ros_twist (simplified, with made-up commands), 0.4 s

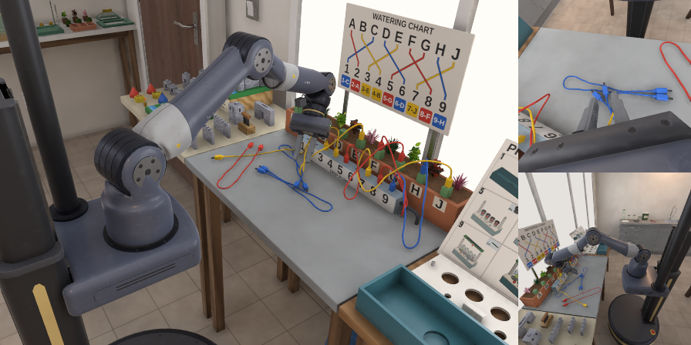R 564 61 898, -54 -36 -76, -55 83 0, 26. Base. Camera -159 -787 1532, 48 70 -53, 83 -55 1

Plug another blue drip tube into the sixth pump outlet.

twist: {linear: {x: -0.043, y: -0.027, z: -0.029}, angular: {x: 0.01, y: -0.02, z: -0.08}}
gripper: {position: 0.022}
cmd_vel: {linear: {x: 0.000, y: 0.000}, angular: {z: 0.000}}
